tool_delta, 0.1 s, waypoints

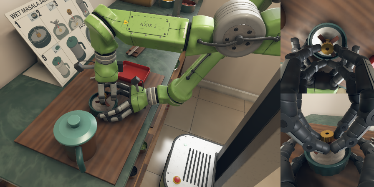R -84 528 468, -97 25 -1, -1 0 100, 126, tips 19 -73 146, 18 69 147, -18 54 146, -18 -53 146. L -74 491 471, 0 100 0, -13 0 99, 23, tips 19 19 147, 18 -20 147, -18 -8 143, -18 7 143. Base. Camera 568, 5 71 70, 100 -7 0

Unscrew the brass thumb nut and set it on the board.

R491502499500499500500t500500500i500500500m500453492r500545493 L502492500500500554503t500502500i500498500m500497500r500503500 B500500500
